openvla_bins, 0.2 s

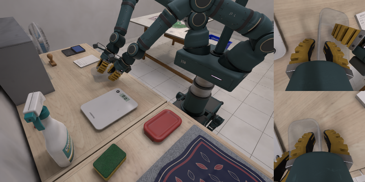R -217 -128 828, -57 79 24, -34 -49 80, 26. L -143 -89 784, -71 55 44, -20 -76 61, 26. Camera 502, 4 -75 -66

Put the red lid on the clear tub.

128 128 128 128 128 128 70 128 128 128 128 128 128 70
